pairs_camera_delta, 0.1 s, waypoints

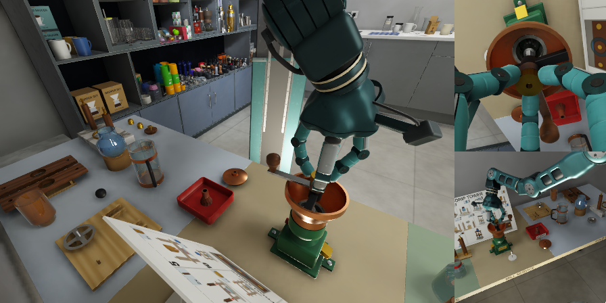R 152 40 346, 3 82 56, -100 7 -5, 22, tips 0 -20 151, 16 9 151, -17 10 151. Base. Camera 447, -3 -82 -56

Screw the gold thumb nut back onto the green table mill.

position x=+0 y=-1 z=+0 rotation rx=+0.5 ry=+12.9 rz=+8.7 grip=-14 thumb thumb_x=+0 thumb_y=+10 thumb_z=-5 index index_x=-14 index_y=-8 index_z=-8 middle middle_x=+15 middle_y=-9 middle_z=-8 | base forward=+0 left=+0 turn_left=+0.0
